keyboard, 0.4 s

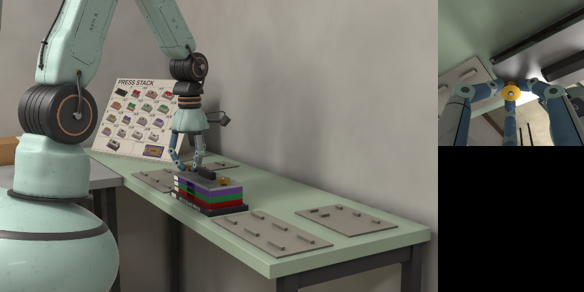R -76 296 1396, 0 100 0, -49 0 -87, 23, tips 0 -20 145, 16 10 146, -18 8 146. Base. Camera 374, 0 17 98, 100 2 0

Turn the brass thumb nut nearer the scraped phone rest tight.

> q17 z18 thumb 0 -14 2 index 16 9 4 middle -16 9 4
